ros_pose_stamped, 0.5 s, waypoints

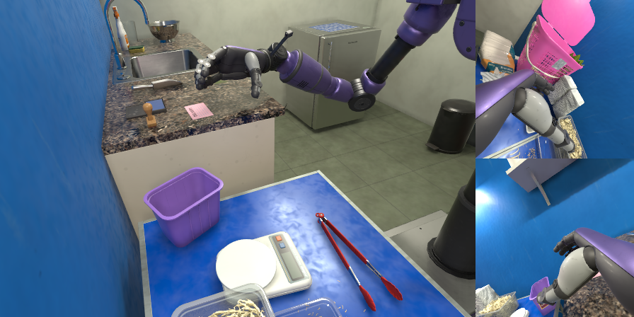R 788 -437 308, 46 85 -27, 86 -33 40, 148, tips 26 -5 218, 37 168 219, 7 171 219, -22 172 213, -49 173 184. L 727 419 293, 92 -34 -21, -29 -93 23, 168, tips 26 18 216, 37 -182 218, 7 -183 219, -22 -184 213, -49 -181 180. Camera 1041 405 612, -24 -79 -56, -94 34 -7
right_pose: {position: {x: 0.7875, y: -0.4366, z: 0.3079}, orientation: {x: -0.582, y: -0.543, z: -0.574, w: 0.195}}
right_gripper: {position: 0.1483}
right_thumb: {thumb_x: 0.0264, thumb_y: -0.0051, thumb_z: 0.2176}
right_index: {index_x: 0.0367, index_y: 0.1675, index_z: 0.2195}
right_middle: {middle_x: 0.0070, middle_y: 0.1712, middle_z: 0.2192}
right_ring: {ring_x: -0.0219, ring_y: 0.1716, ring_z: 0.2128}
right_little: {little_x: -0.0491, little_y: 0.1729, little_z: 0.1843}
left_pose: {position: {x: 0.7273, y: 0.4187, z: 0.2927}, orientation: {x: 0.776, y: -0.045, z: 0.601, w: 0.186}}
left_gripper: {position: 0.1680}
left_thumb: {thumb_x: 0.0262, thumb_y: 0.0185, thumb_z: 0.2162}
left_index: {index_x: 0.0369, index_y: -0.1823, index_z: 0.2183}
left_middle: {middle_x: 0.0070, middle_y: -0.1829, middle_z: 0.2193}
left_ring: {ring_x: -0.0219, ring_y: -0.1840, ring_z: 0.2127}
left_little: {little_x: -0.0491, little_y: -0.1807, little_z: 0.1800}

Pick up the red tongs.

right_pose: {position: {x: 0.7636, y: -0.3347, z: 0.2912}, orientation: {x: -0.608, y: -0.581, z: -0.515, w: 0.167}}
right_gripper: {position: 0.1029}
right_thumb: {thumb_x: 0.0263, thumb_y: 0.0189, thumb_z: 0.2176}
right_index: {index_x: 0.0366, index_y: 0.1438, index_z: 0.2194}
right_middle: {middle_x: 0.0070, middle_y: 0.1472, middle_z: 0.2192}
right_ring: {ring_x: -0.0219, ring_y: 0.1475, ring_z: 0.2127}
right_little: {little_x: -0.0484, little_y: 0.1615, little_z: 0.1886}
left_pose: {position: {x: 0.7270, y: 0.4188, z: 0.2925}, orientation: {x: 0.775, y: -0.046, z: 0.602, w: 0.187}}
